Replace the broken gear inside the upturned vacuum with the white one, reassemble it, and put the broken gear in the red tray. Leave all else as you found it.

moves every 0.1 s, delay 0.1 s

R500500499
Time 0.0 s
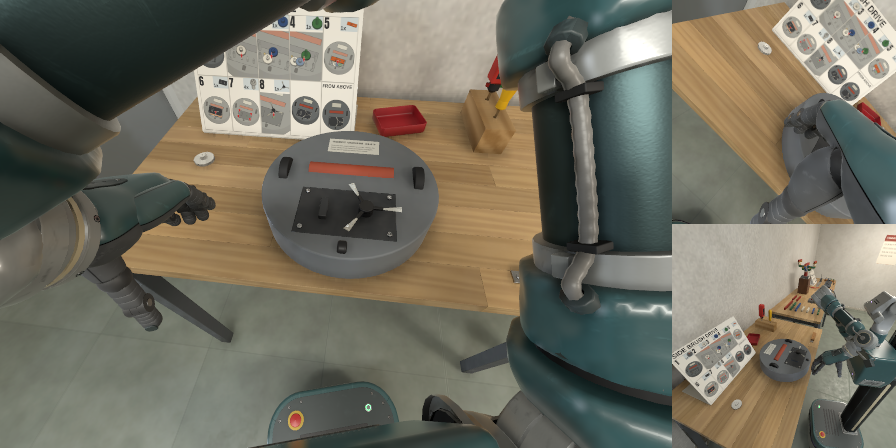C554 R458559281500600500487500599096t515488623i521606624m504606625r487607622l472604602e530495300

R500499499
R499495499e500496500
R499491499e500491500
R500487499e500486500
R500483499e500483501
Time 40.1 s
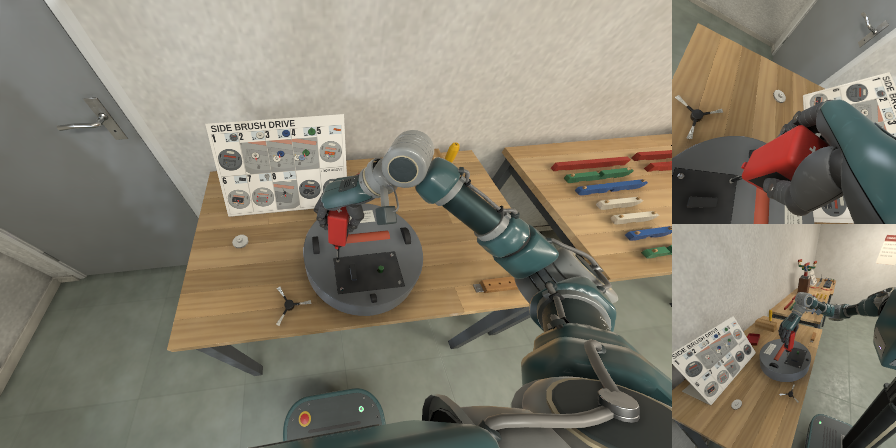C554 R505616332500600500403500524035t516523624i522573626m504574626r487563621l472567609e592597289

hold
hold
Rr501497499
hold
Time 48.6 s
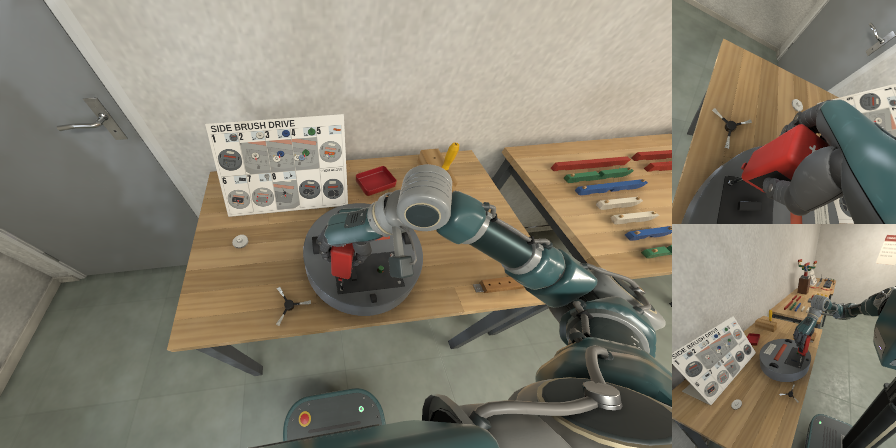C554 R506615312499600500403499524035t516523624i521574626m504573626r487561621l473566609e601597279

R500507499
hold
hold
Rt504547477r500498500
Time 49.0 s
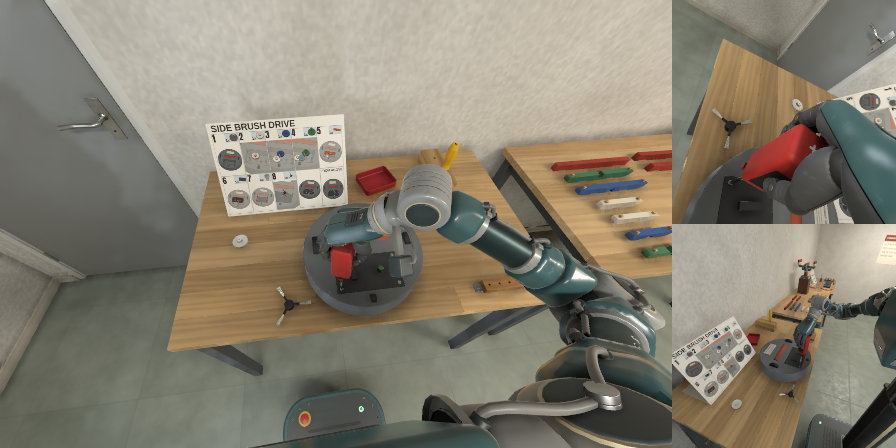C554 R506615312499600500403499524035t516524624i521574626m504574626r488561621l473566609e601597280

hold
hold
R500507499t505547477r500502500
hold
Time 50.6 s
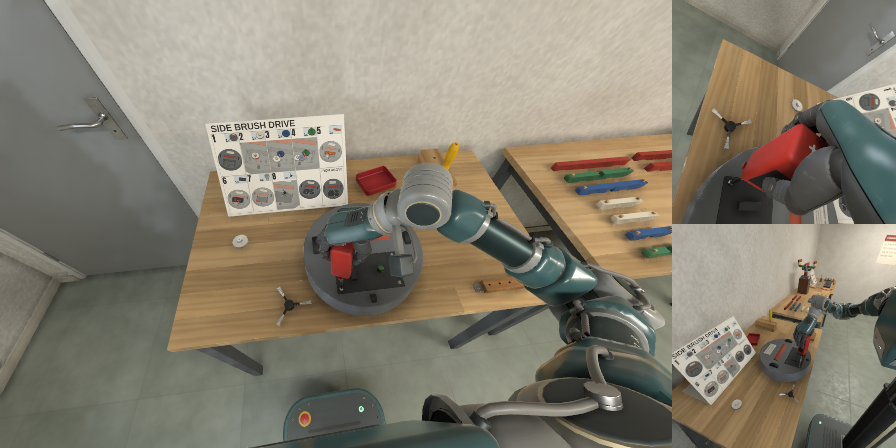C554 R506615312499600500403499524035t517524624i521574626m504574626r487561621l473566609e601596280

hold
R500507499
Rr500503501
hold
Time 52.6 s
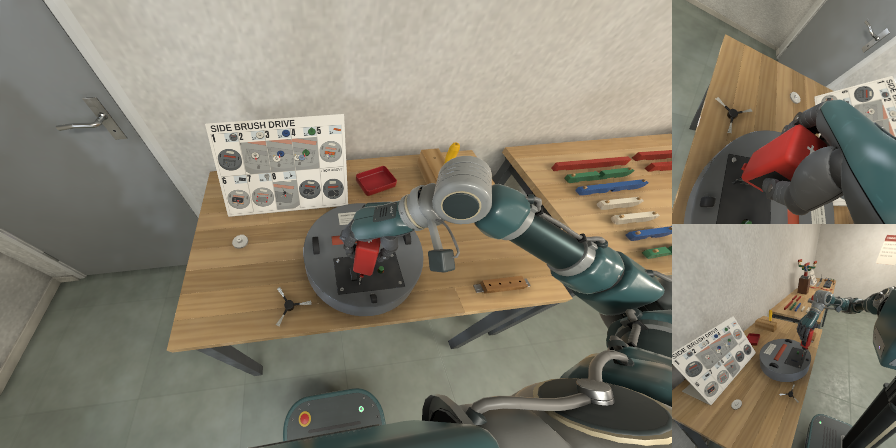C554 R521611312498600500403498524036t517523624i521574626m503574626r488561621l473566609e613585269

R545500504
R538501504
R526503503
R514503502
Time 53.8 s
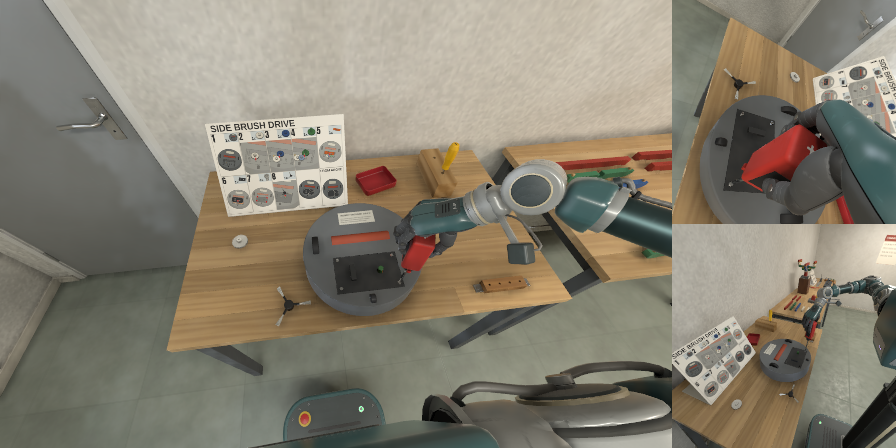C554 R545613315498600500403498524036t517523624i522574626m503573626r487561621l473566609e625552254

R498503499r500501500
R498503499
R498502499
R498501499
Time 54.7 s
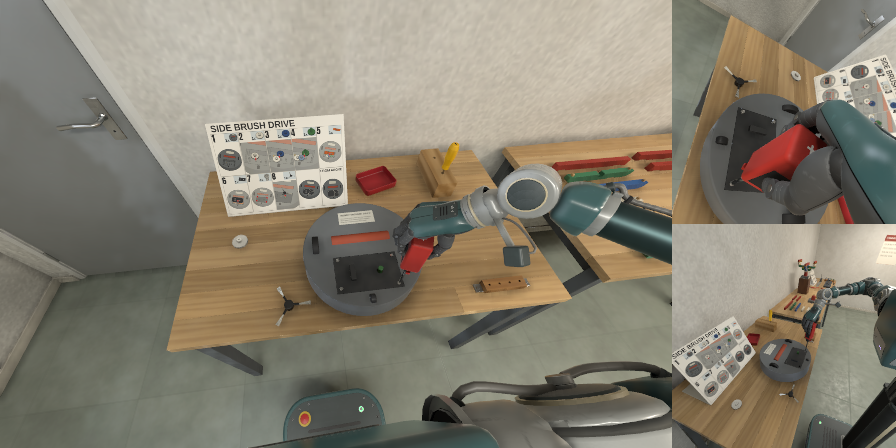C554 R544615315498600500403498524035t517523624i522574626m504573626r487561621l473566609e625555254

Rt505549476i498469490m501481494r501498499l500499500
R499506499i498469489
hold
R499506500
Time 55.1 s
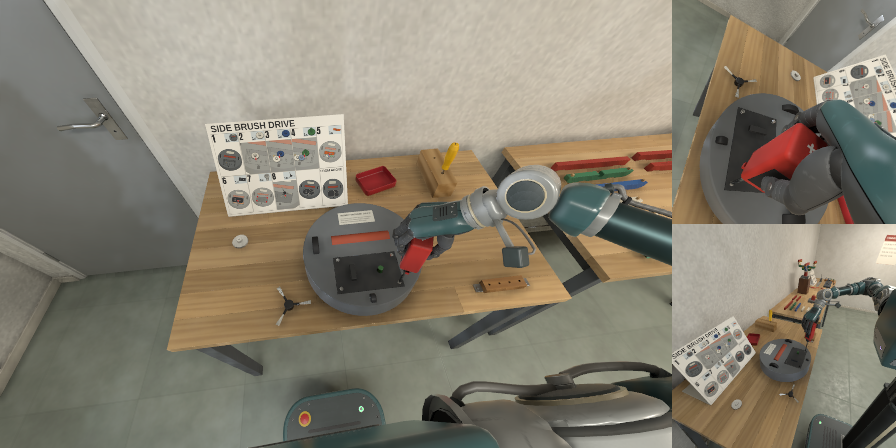C554 R544616315497600500403497524035t519524624i522574626m504573626r488560620l473565609e625555254

hold
hold
hold
hold
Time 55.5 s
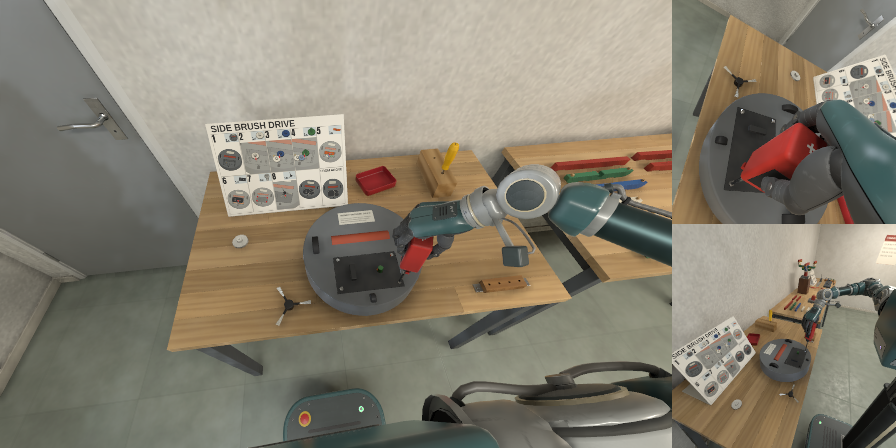C554 R544616316497600500403497524035t518523624i523574626m505573626r488560620l473565609e625556255

hold
hold
R499507499
hold
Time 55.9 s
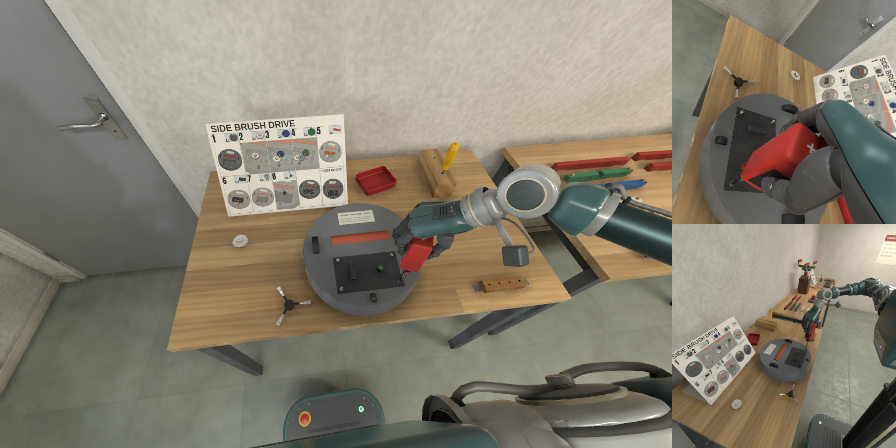C554 R544616316497600501403497524035t519523624i523574626m505573626r488560620l473565609e625556255

R499507499
hold
R499507499
R499506499
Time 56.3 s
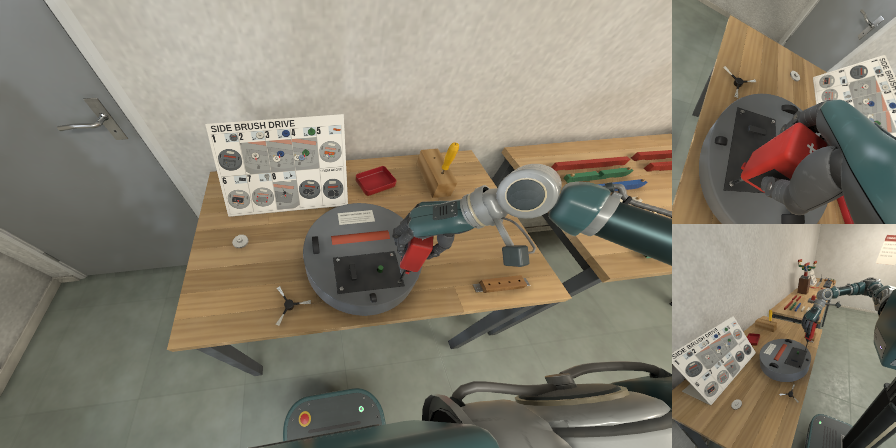C554 R544615316497600501403497524035t519523624i523574626m505573626r488560620l473565609e625556255

hold
hold
hold
hold
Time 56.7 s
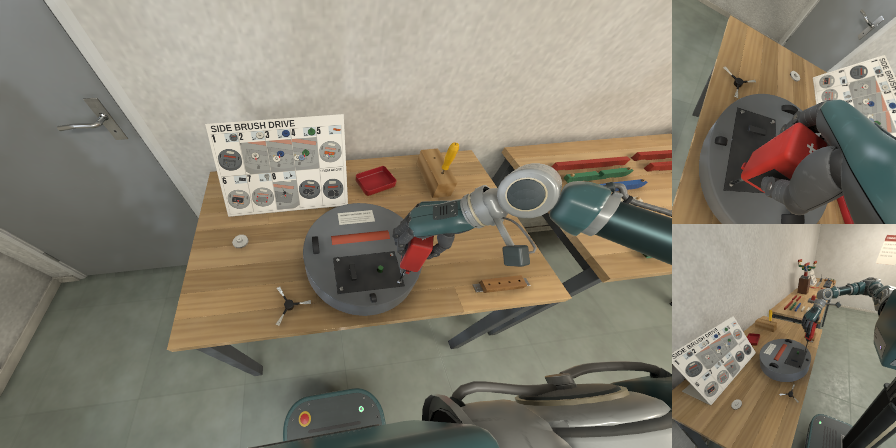C554 R544615316497600501403497524035t519523624i523574626m505573626r488560620l473565609e625555255

hold
hold
hold
hold
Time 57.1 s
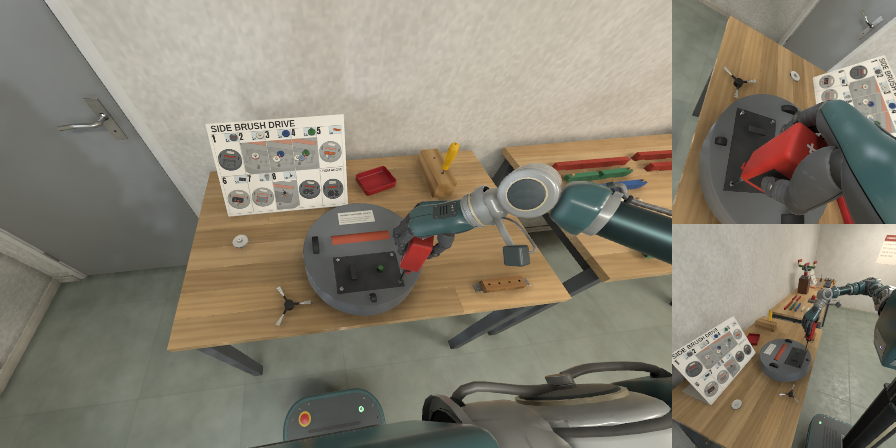C554 R544615316497600501403497524035t519523624i523574626m505573626r488559620l473565609e625555255

R499507500
hold
R499507499
hold
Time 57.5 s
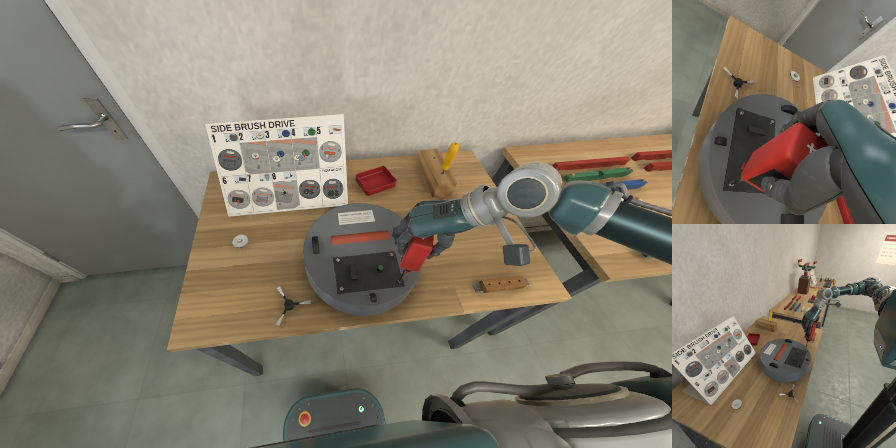C554 R544615316497600501403497524035t518523624i523574626m505573626r488559620l473565609e625556255

hold
hold
hold
hold
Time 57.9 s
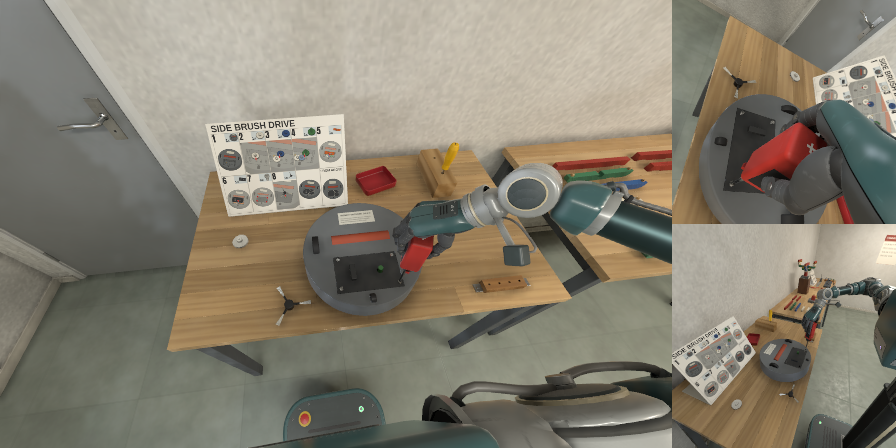C554 R544615316497600501403497524035t518523624i523574626m505573626r488559620l473565609e625555255

R499504499t502545479i497470490m500482494
R499501498t502541483i498473492m500483495r500499500
R498497497500500500500t501538485i498475493m500484496
R498493496t501536487i499476494m500485496r500501501
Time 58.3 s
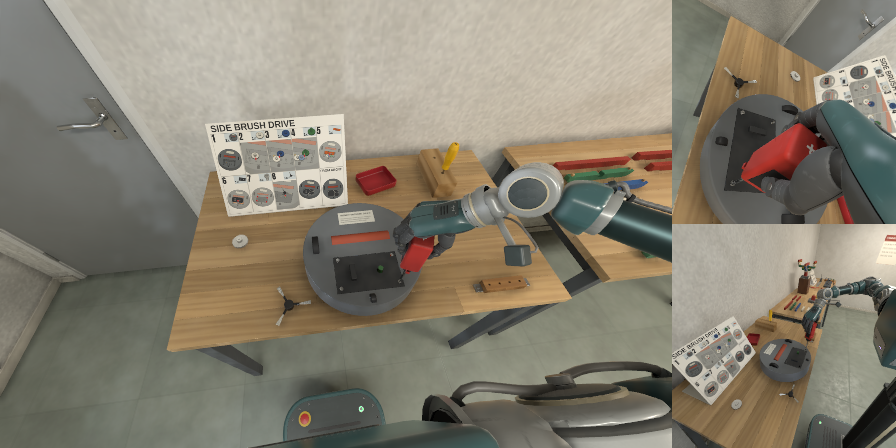C554 R544614315498600500403498524035t518523624i522574626m504573626r488559620l473565609e625554254

R498491497t501534488i499477494m500486496
R498492500t501533488i499478494r500502501
R497495507t500532489r500503501
R497497516i499479494
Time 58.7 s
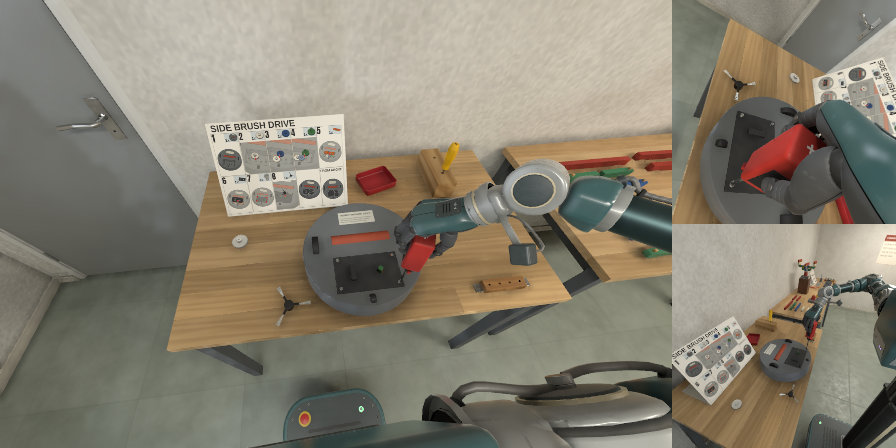C554 R544612315498600500403498524035t518523624i521574626m503573626r488560621l473565609e625550254

R497497528499500501500t500531490m501487496
R495496536t501531490i500480495r500501500
R493498536499500500500
R494500531t502531490
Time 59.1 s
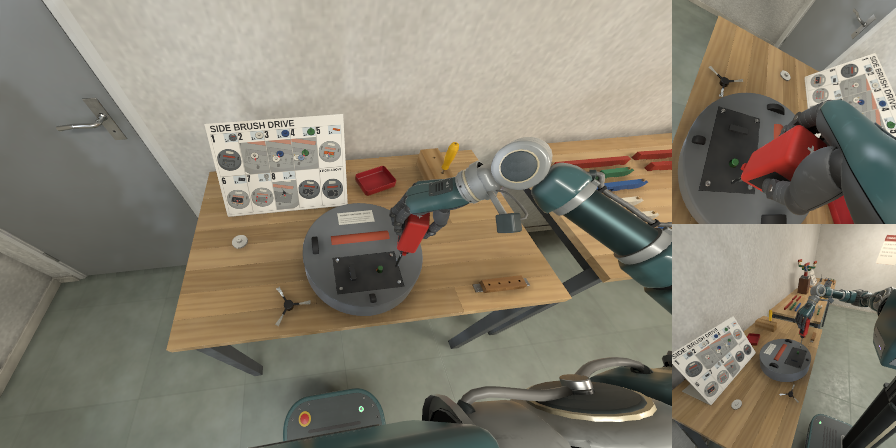C554 R543611327496600499403497524036t516522624i522573626m504573626r488561621l473565609e619575261

R496501521
R498502510
R499501503500500500500
hold
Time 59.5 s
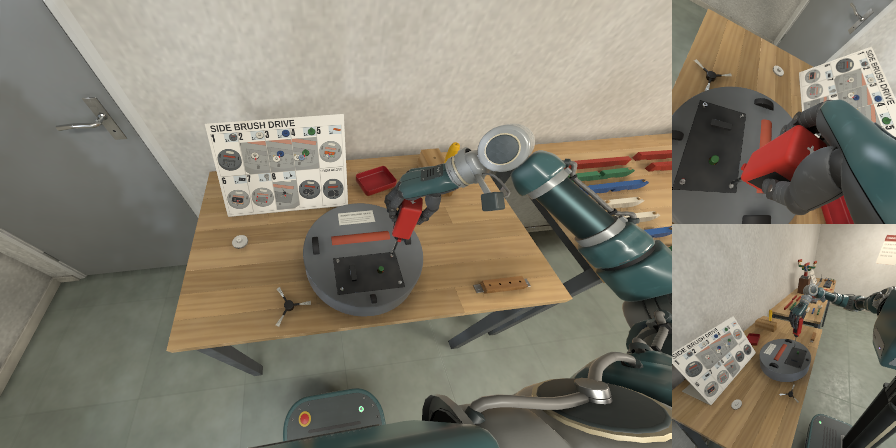C554 R542613335497600498403497524036t517522624i522573626m504573626r488561621l473565609e614583269

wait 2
R500500500
R501501501t503531490i499481495
R501502501
R500502501
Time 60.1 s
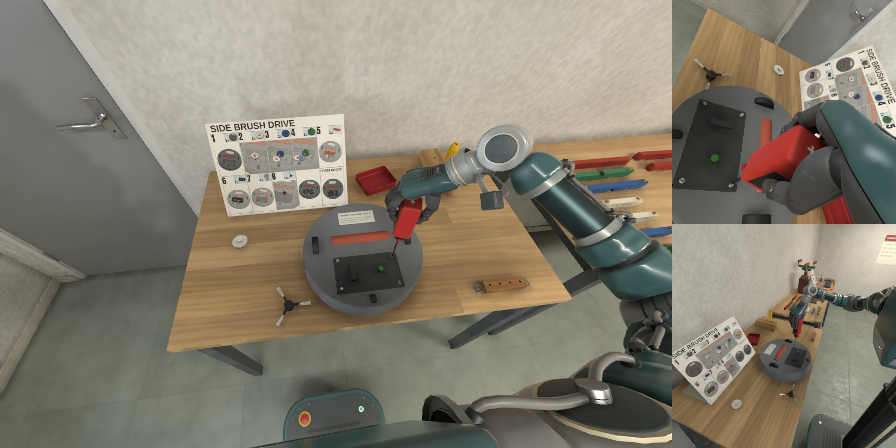C554 R542613336497600498403497524036t517522624i522573626m504573626r488561621l473565609e613584269

R500502500
R499502499
R499503499
R499503499
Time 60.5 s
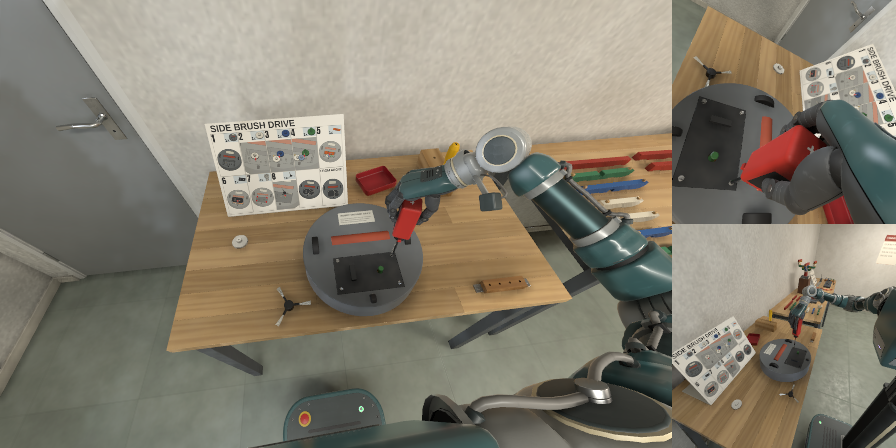C554 R543615336497600498403497524036t517522624i522573626m504573626r488561621l473565609e613584269

hold
hold
R499502499t505543482i498474492m500484494r500499499
R499504499t506548476i498471490m500482493
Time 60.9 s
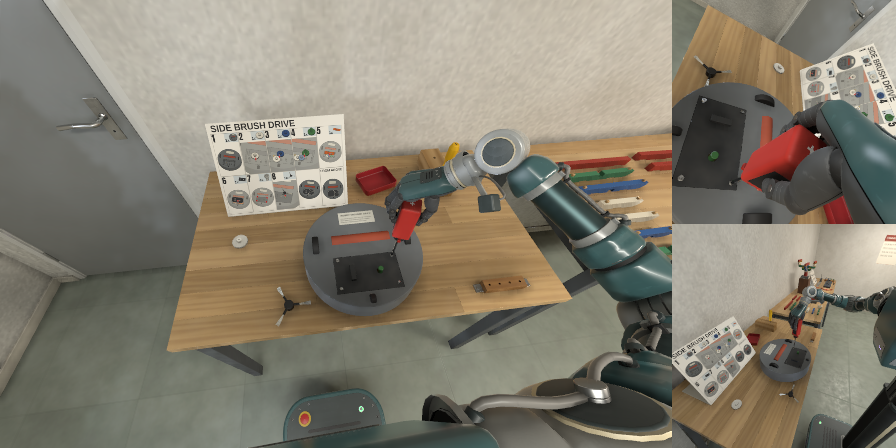C554 R543616336496600498403497524036t517522624i522573626m504573626r488560621l473565609e613585269

R499506499t506549476i498470490m500481494r500497499
Ri499469490m501481494r500496499
R499506498i499468489r500497499
Rt501548476r500503501
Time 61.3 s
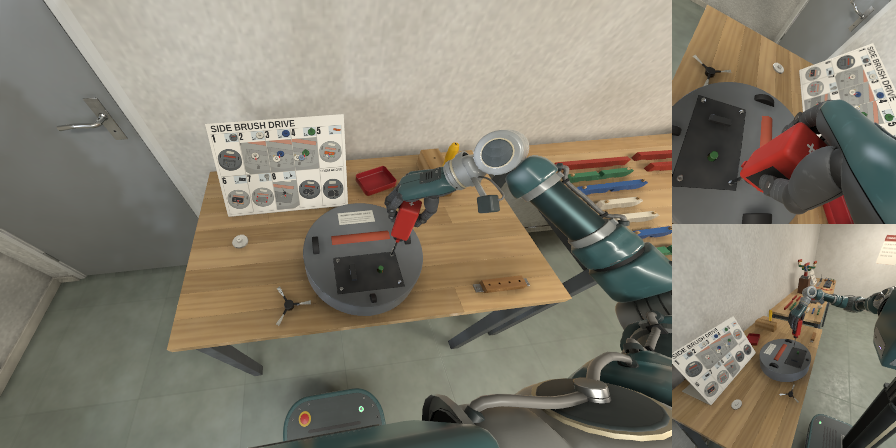C554 R543616337496600498403497524034t521524624i521574626m503572626r488557620l473565609e613585270

R500507498i499467489r500505502
hold
Rt500547477r500502501
hold
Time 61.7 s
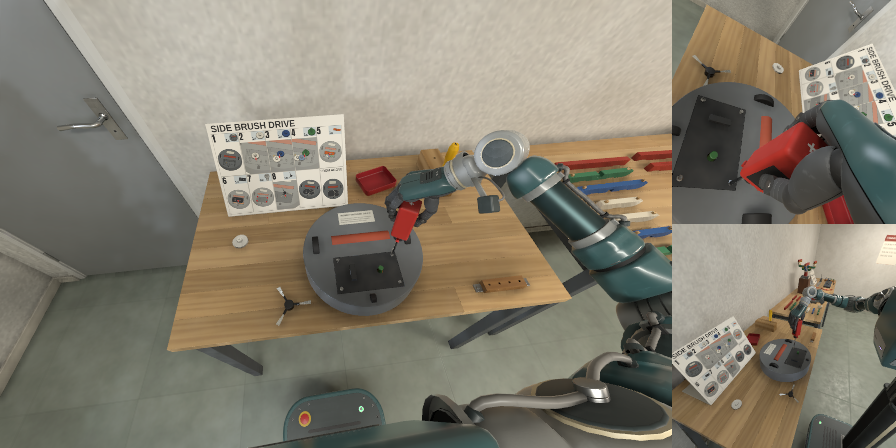C554 R543616337496600499403496524034t522524624i519575626m503572626r488558620l473565609e613585270

hold
Rt499547477r500503501
hold
hold
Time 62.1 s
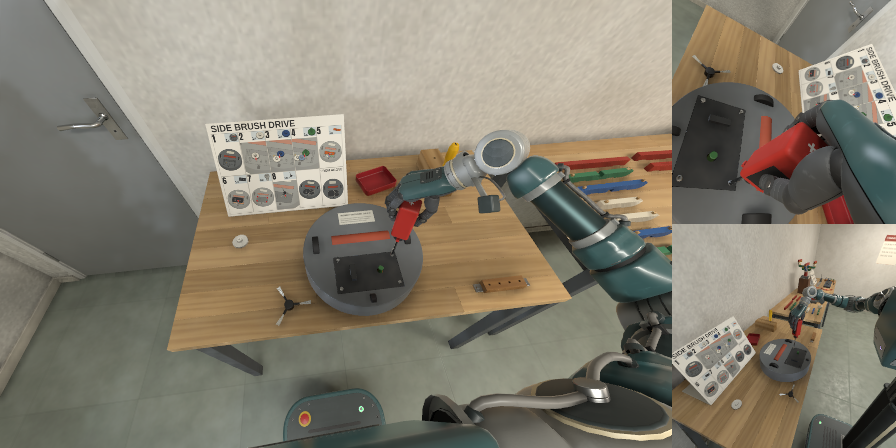C554 R543616337496600499403496524034t521524624i519575626m503572626r488558620l473565609e613585270

R499507498
Rt499547477r500501500
hold
hold
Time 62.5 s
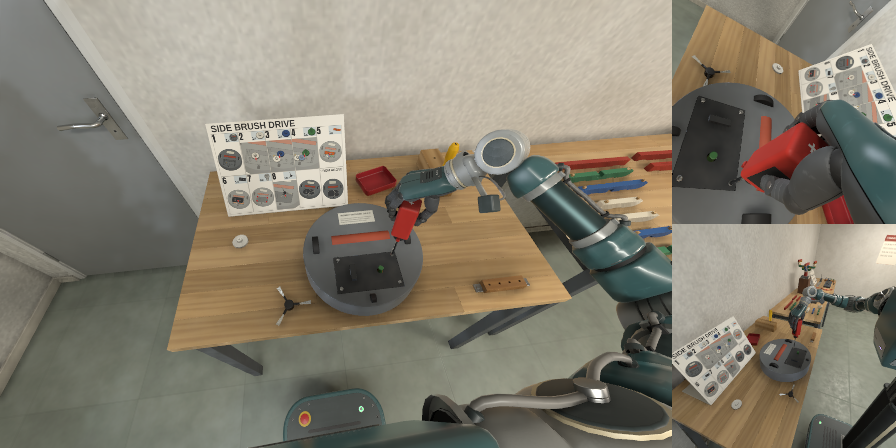C554 R543616337496600499403496524034t520524624i519574626m503573626r487559620l473565609e613585270

hold
Rt499547477r500499500
R499507499
hold
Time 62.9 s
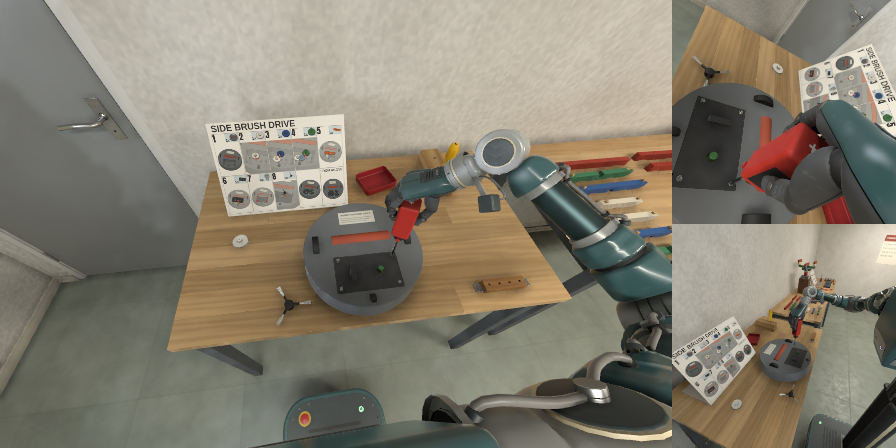C554 R543615337496600499403496524034t518524624i519574626m503573626r487559620l473565609e613585270

Ri501467489m501480493r500501500
hold
hold
Rt501547477i500468489r501497499
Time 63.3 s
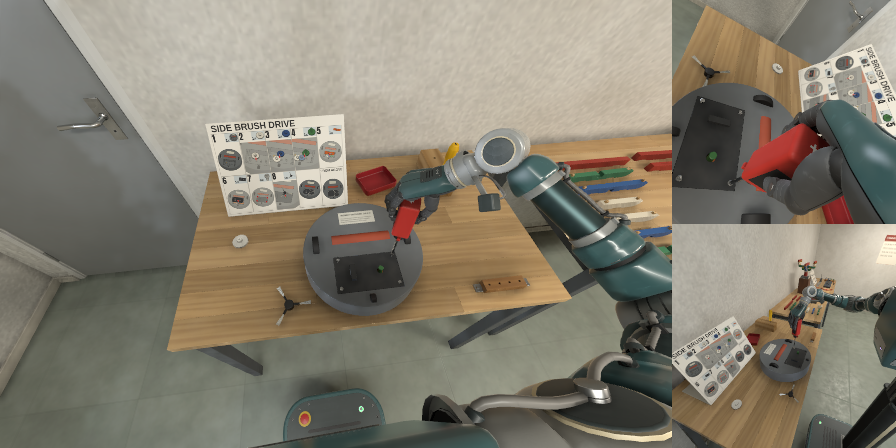C554 R543615337496600499403496524035t516524624i521574626m503574626r487560621l473565609e613585270

R500508498r501495498
hold
R499508498t507547476m501479493r501498500
R499507498
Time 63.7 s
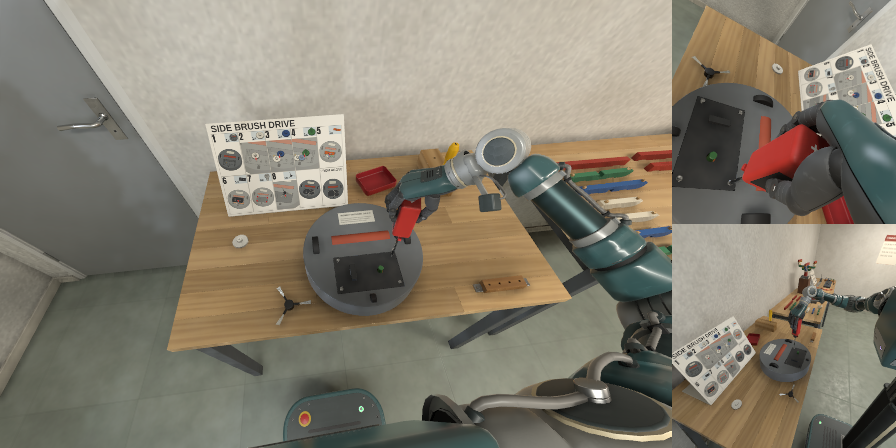C554 R543615337496600499403496524035t513524624i523573626m504575626r487559620l473565609e613585270

hold
Rr500502501
hold
hold
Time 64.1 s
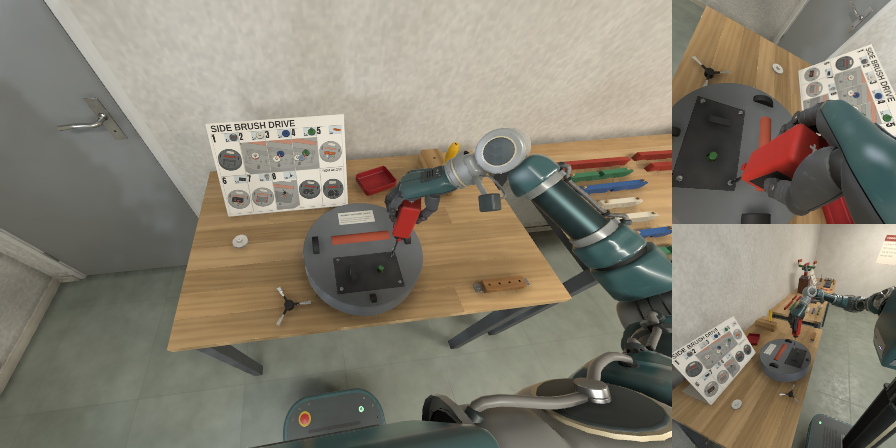C554 R543615337496600499403496524035t516524624i523574626m504574626r488559621l473565609e613585270

hold
hold
R499502497t505545479i497470491m500480494
R499497496500500500500t504541483i497473492m500482495
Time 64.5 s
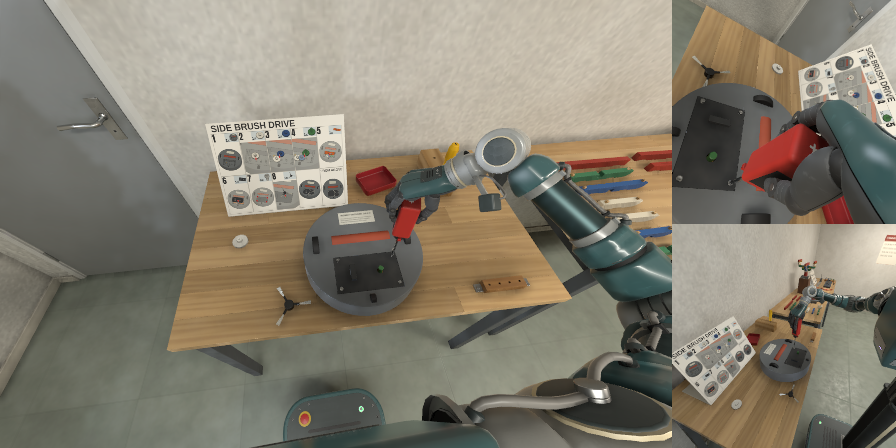C554 R543615337496600499403496524035t515524624i523574626m504574626r488560621l473565609e613585270

R498493496t503538485i497475493m500483495
R498490497t503536487i499475493r500502500
R498491498t503534488i499476494m501484495
Rt502533488i499477494
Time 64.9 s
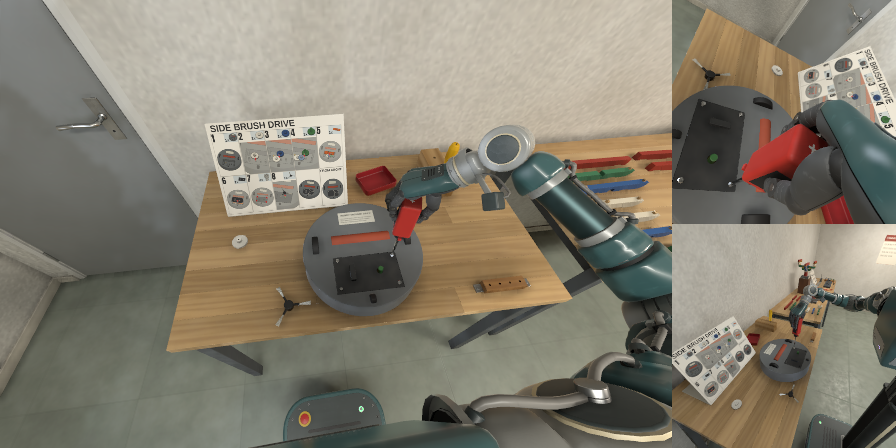C554 R542613336496600499403496524036t515523624i522574626m503574627r488560621l473565609e614584269

Rt502532489i499478495m501485496r501500500
Ri499479494
R500498500t502531490
R501493505500501500500t502531490
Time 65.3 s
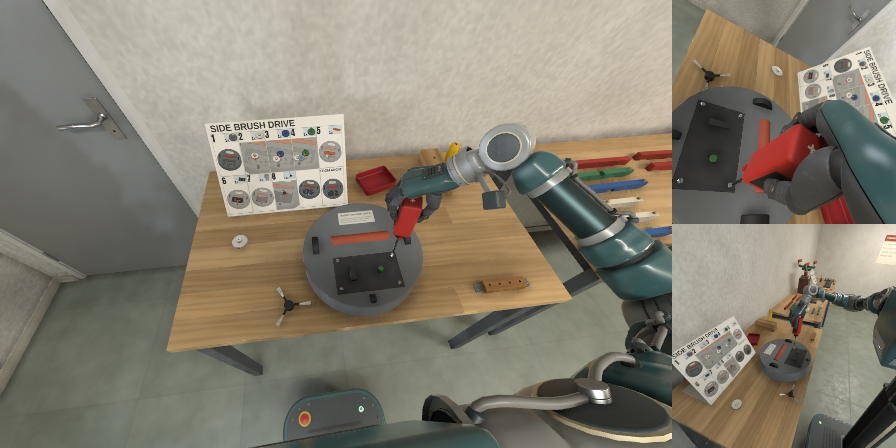C554 R542612336496600499403496524036t515523624i522574626m504574627r488560621l473565609e614583269

R503489513500503500500i499480495m500486496r500501500
R506489522500509500500t502531490i499481495
R509492528500514500500m500487496
R510494529500517499500
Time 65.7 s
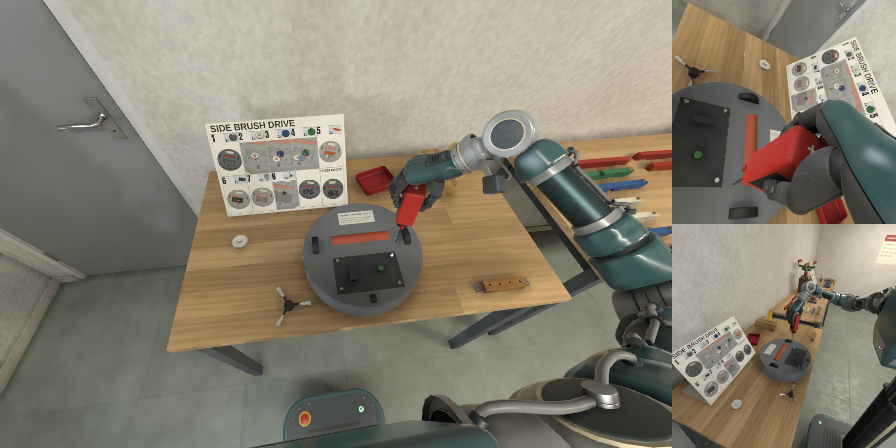C554 R545609343496600498406496533036t515522624i521573626m504574627r488560620l473565609e612584272

R510496529500518499500
R509496530501519500500
R509497530501519500500
R509497529500519499500
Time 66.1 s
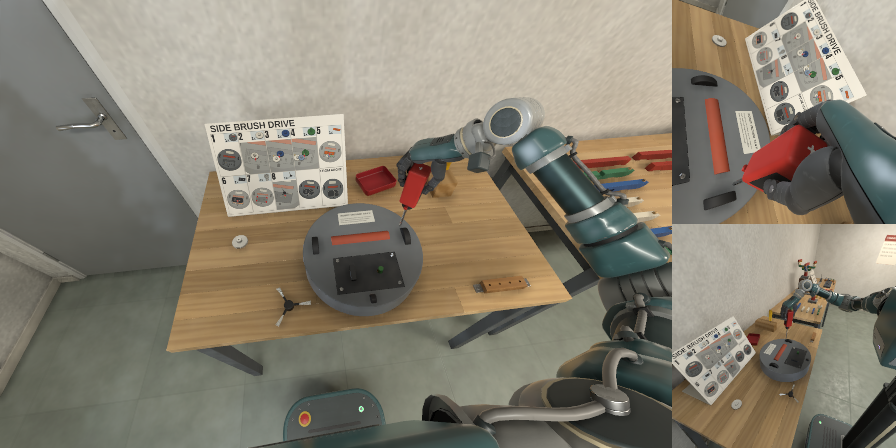C554 R549608356496600499418497557036t515522624i521573626m504574627r488560620l473565609e610584276

R509497529500519499500
R509497530501518499500
R510497530501518499500
R510496529500519499500
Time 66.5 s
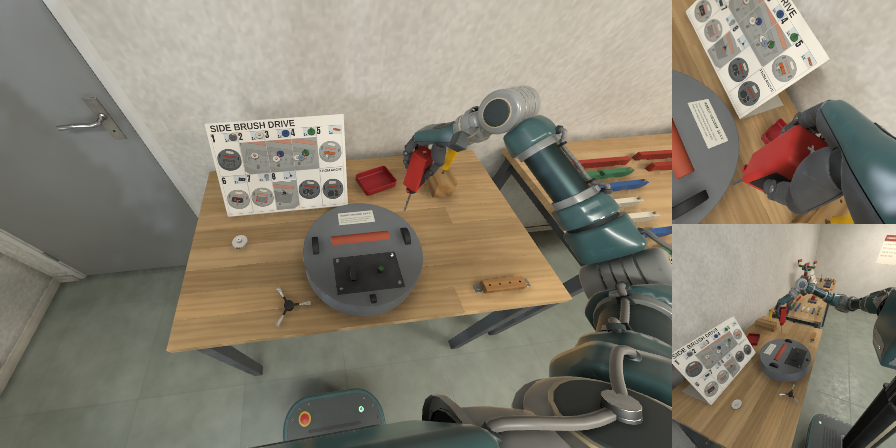C554 R554608370497600500436498577036t515522624i521573626m504574627r488560620l473565609e606585281

R509497529500519499500
R509497529501519499500
R509497529501519500500
R509497529501519500500
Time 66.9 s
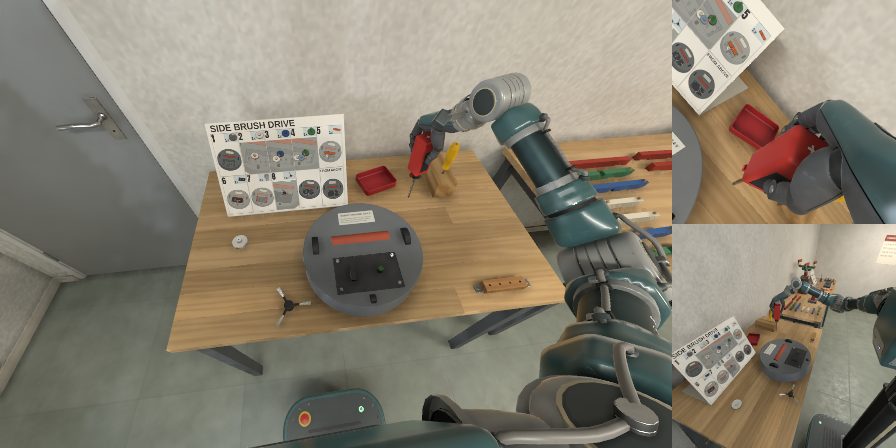C554 R559607383498600500460499592036t515522624i521573626m504574627r488560620l473565609e601585288

R509497528500518499500
R507496523500514499500
R504497516501510499500
R502497507501506499500
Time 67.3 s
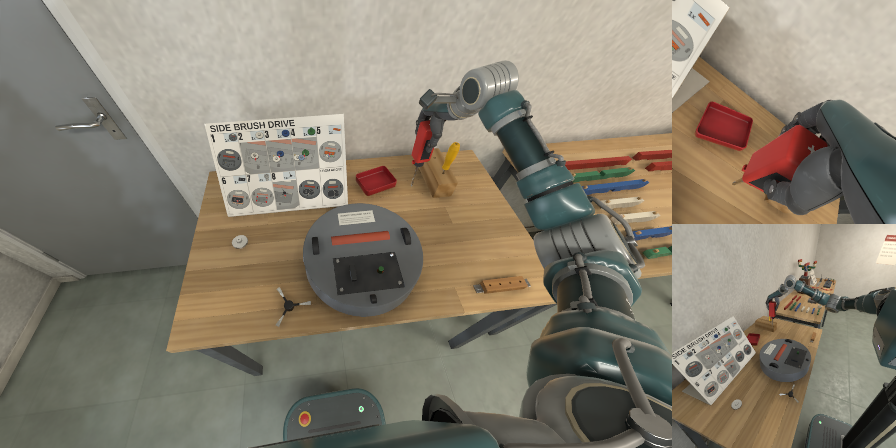C554 R563607394499600500483500598036t515522624i521573626m504574627r488560620l473565609e594584295

hold
hold
hold
hold
B505496500
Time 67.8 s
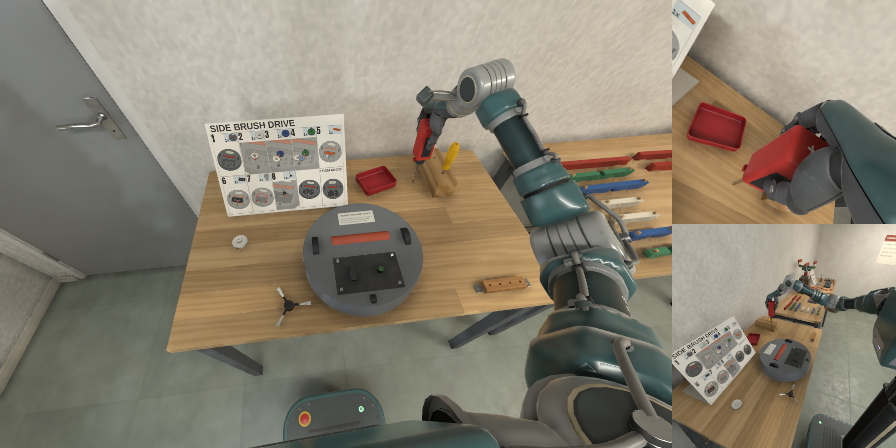C554 R563607395499600501486499599036t515522624i521573626m504574627r488560620l473565609e593584297

B514488499
B525480498
B534473497
B540468496
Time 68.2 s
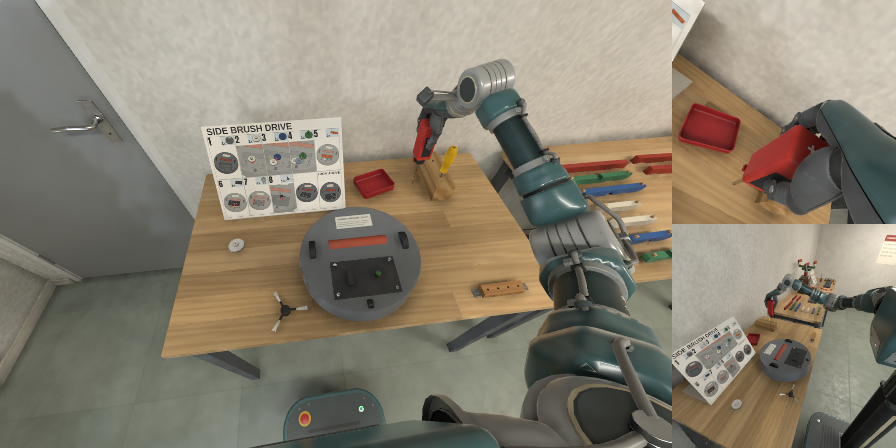C554 R564606396500600501486499599036t515522624i521573626m504574627r488560620l473565609e594584298

Rt501531490i500482496r499501501 B544464496
B546463496
B545463496
Rr500503500 B542466496
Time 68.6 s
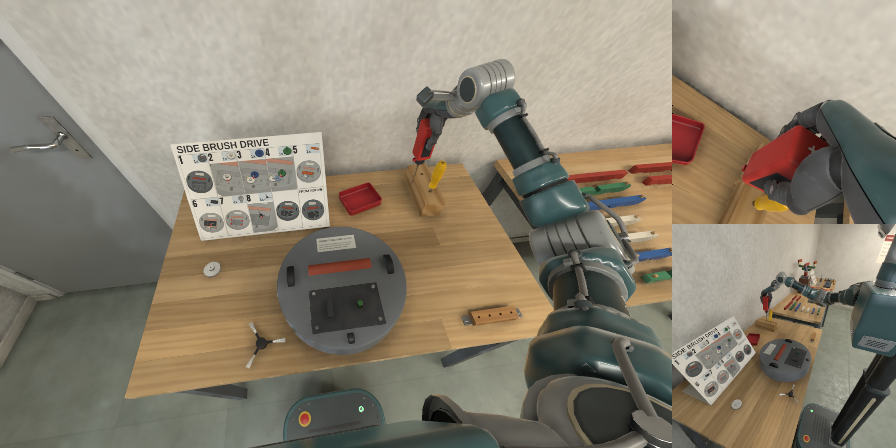C554 R563607396499600501486499599036t514523624i522573626m504574627r487560621l473565609e593584297

B537470497
B529477497
Rt503531490r500498499 B520484498
B510492499
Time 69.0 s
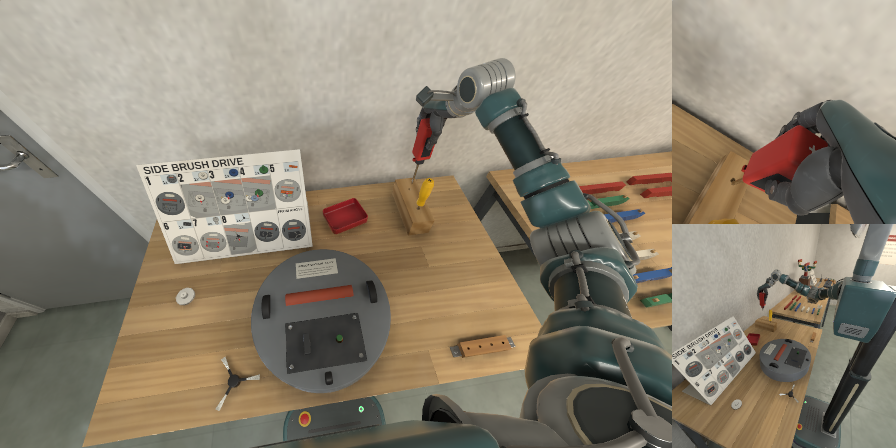C554 R563607395499600501486499599036t513523624i523573626m504574627r487562621l473565609e592583295

hold
hold
hold
hold
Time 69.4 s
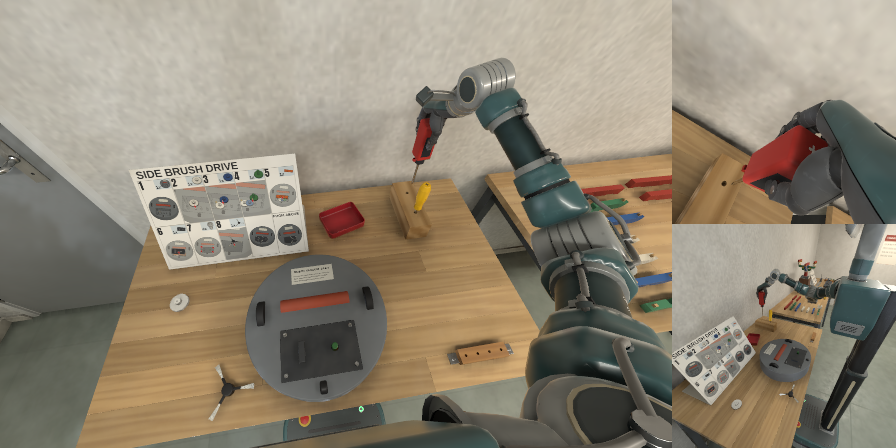C554 R563606395500600501486499599036t514523624i523573626m504574627r487560620l473565609e593584296

hold
hold
hold
Rt504531490r501499500
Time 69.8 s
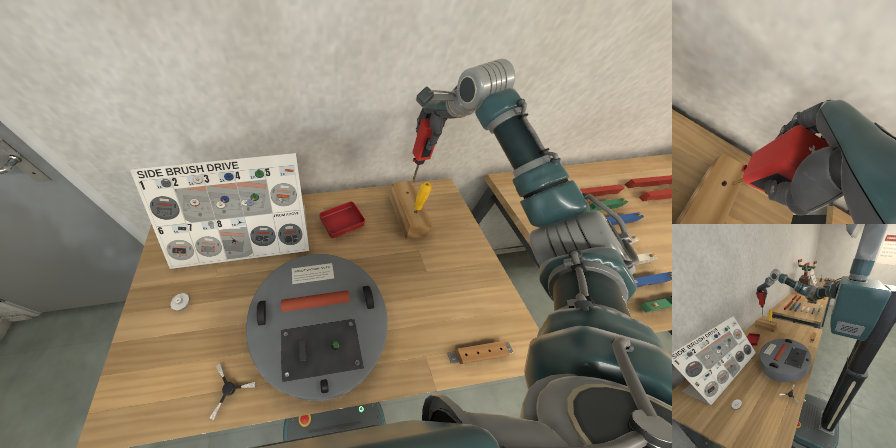C554 R563607395499600501486499599036t514523624i523573626m504574627r487560620l473565609e593584296

hold
hold
R499504499500501500500
R498512500500502500500
